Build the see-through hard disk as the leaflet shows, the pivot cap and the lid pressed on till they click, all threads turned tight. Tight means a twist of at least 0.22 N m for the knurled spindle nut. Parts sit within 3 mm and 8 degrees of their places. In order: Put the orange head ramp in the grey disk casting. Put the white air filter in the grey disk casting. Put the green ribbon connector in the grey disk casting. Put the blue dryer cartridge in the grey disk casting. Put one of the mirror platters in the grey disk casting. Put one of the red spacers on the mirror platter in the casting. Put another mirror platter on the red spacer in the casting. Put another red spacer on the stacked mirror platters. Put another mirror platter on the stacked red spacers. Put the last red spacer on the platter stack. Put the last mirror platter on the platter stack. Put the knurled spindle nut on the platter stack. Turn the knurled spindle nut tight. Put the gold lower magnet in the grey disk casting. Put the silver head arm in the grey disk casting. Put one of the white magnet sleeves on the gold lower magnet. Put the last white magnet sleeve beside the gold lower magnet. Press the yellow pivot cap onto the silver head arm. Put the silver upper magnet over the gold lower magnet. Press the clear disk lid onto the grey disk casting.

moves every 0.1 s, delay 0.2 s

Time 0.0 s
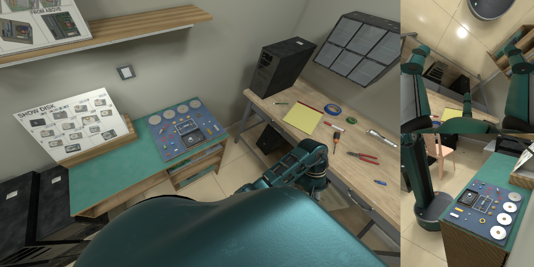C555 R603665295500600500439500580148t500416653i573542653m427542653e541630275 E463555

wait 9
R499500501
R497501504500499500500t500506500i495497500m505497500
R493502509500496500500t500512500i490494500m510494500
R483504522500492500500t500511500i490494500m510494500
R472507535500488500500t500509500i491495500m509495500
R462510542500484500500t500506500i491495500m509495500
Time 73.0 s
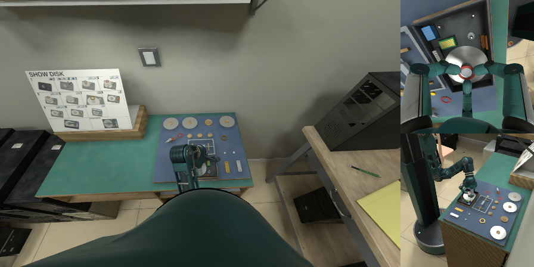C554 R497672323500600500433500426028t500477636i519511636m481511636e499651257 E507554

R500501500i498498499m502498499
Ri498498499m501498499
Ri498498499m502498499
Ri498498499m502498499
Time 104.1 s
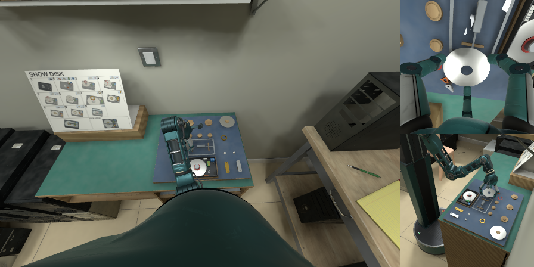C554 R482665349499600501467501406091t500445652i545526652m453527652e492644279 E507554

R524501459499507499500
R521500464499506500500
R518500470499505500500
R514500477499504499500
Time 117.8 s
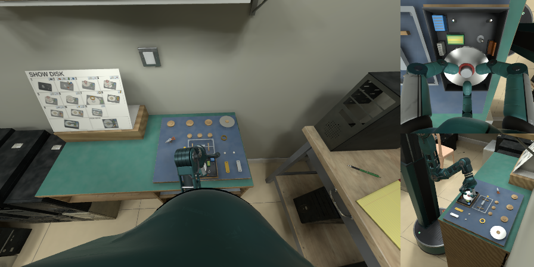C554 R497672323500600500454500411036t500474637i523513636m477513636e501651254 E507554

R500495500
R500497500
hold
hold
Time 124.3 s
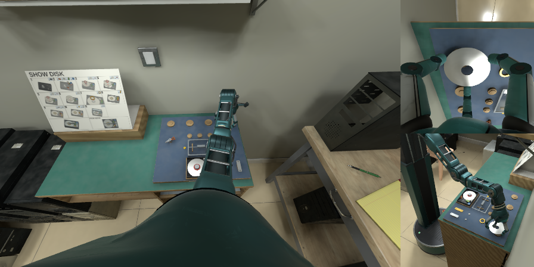C554 R538666393500600501454501411091t500446652i546527652m453527652e516620311 E507554

R470500451
R471501451
R471501452
R471501452
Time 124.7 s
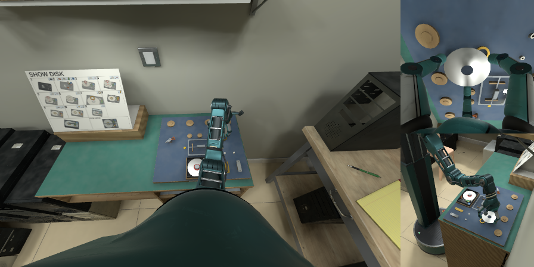C554 R527665373500600501454501411091t500446652i546527652m453527652e509636295 E507554

R471501452
R470501452
R471500453
R472500454
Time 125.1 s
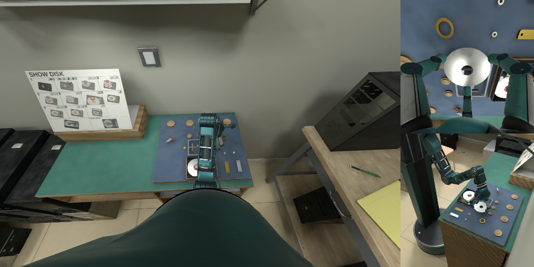C554 R514665353500600501454501411091t500446652i546527652m453527652e503645279 E507554

R474501457
R477501462
R480501468
R485501476
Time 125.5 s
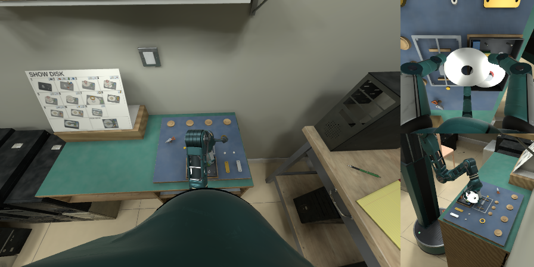C554 R503665334500600501454501411091t500446652i546527652m453527652e500649265 E507554

R489500483
R494500490
R497501495
hold
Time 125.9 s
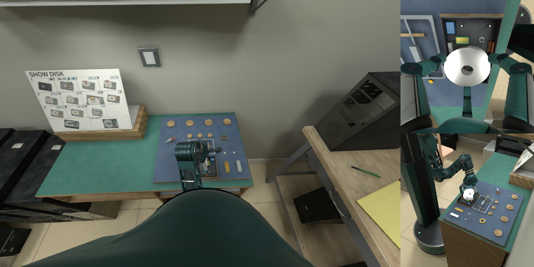C554 R497665324500600501454501411091t500446652i546527652m453527652e500650259 E507554

R499500500
hold
hold
hold
hold
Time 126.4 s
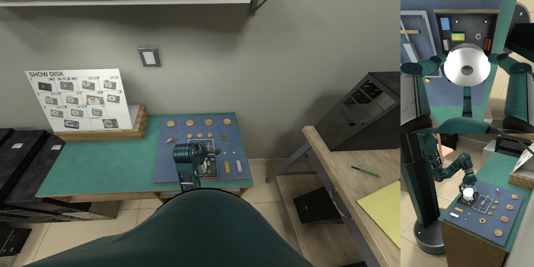C554 R497665323500600500454500411091t500446652i546527652m453527652e500651259 E507554

R500501500
R500502501
R500504500
R500505500
R500504500
hold
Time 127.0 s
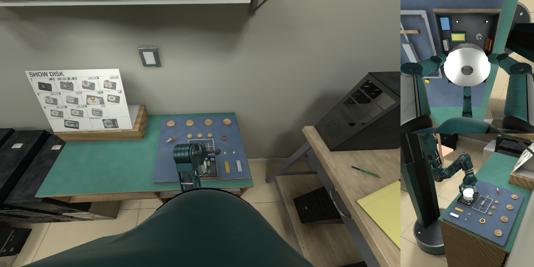C554 R497667323500600500454500411091t500446652i546527652m453527652e500651258 E507554

R500501500
hold
hold
hold
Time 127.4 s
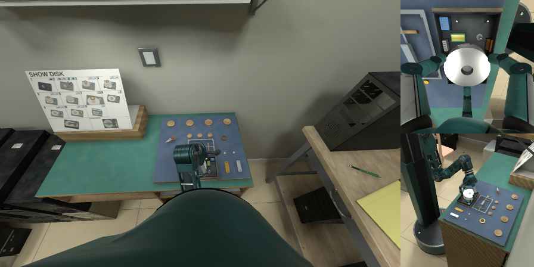C554 R497667323500600500454500411091t500446652i546527652m453527652e500651257 E507554

Rt500501500i499499500m501499500
Rt500501500i500500501m500500501
Rt500499500i501501500m499501500
Rt500498500i502501500m499501500
Rt500497500i502501500m498501500
Rt500495500i505503500m496502500
Rt500490500i509505500m491505500
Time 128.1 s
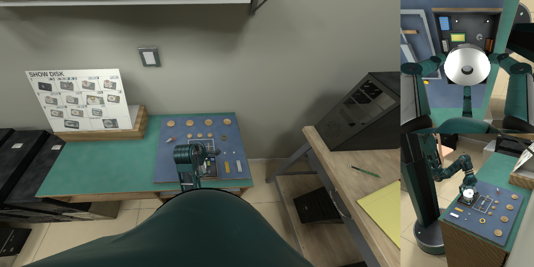C554 R497667323500600500454500411094t500445652i548528653m452528653e500651258 E507554

Rt500488500i514508500m489506500
Ri510506500
Rt500495500i504503500
hold
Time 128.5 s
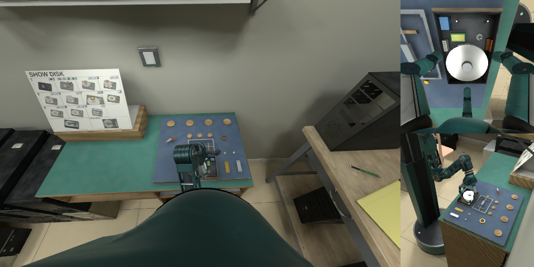C554 R497667323500600500454500411117t500434653i558534653m442533653e500651257 E507554

hold
hold
hold
hold
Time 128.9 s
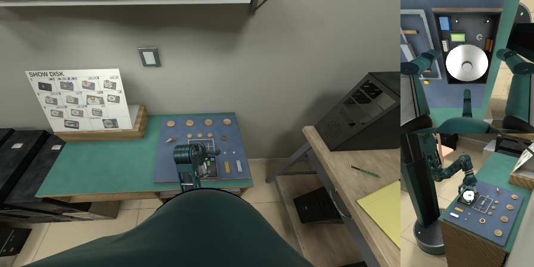C554 R497667323500600500454500411122t500431653i561535653m440535653e500651257 E507554

hold
R500499500t500506500i496498500m504498500
R500498500t500512500i491495500m509495500
R500496500t500512500i490495500m510494500
R500495500i490495500m510494500
R500496501i490494500m510494500
R501497502t500503500i490494500m510494500
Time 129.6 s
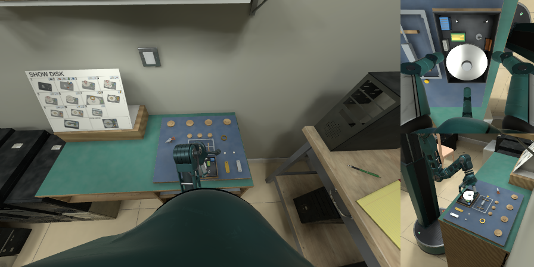C554 R497666323500600500454500411099t500443653i551529653m450529653e500651258 E507554

R506499506t500505500i490494499m510494498
R511500513t500507500i490494494m510494493
R521500525t500508500i490494490m510494489
R529500536t500511495i489494485m511494486
